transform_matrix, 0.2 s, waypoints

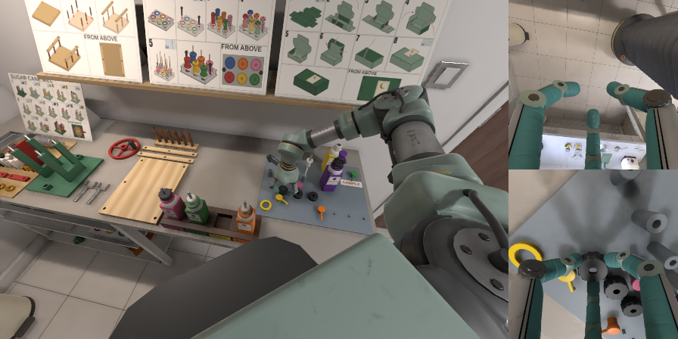R 439 -330 38, 0 0 -100, -21 -98 0, 32, tips 0 -24 146, 21 12 146, -22 13 146. L 269 424 584, 0 0 -100, 5 -100 0, 40, tips 0 28 146, 24 -14 146, -24 -14 146. Head -25 50. Camera 94 -33 690, 58 -28 -77, -43 -90 0
right matrix: 0.977 -0.211 -0.001 0.439 -0.211 -0.977 0.000 -0.330 -0.001 0.000 -1.000 0.038; gripper: 0.032; thumb: 0.000 -0.024 0.146; index: 0.021 0.012 0.146; middle: -0.022 0.013 0.146
left matrix: 0.999 0.048 -0.002 0.269 0.048 -0.999 0.003 0.424 -0.002 -0.004 -1.000 0.584; gripper: 0.040; thumb: 0.000 0.028 0.146; index: 0.024 -0.014 0.146; middle: -0.024 -0.014 0.146
head: -0.443 0.873

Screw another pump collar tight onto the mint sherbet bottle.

right matrix: 0.999 -0.044 -0.001 0.443 -0.044 -0.999 0.001 -0.305 -0.001 -0.001 -1.000 0.074; gripper: 0.018; thumb: 0.000 -0.004 0.136; index: -0.007 -0.003 0.129; middle: 0.005 -0.003 0.129
left matrix: 0.999 0.049 -0.001 0.269 0.049 -0.999 0.003 0.424 -0.001 -0.003 -1.000 0.584
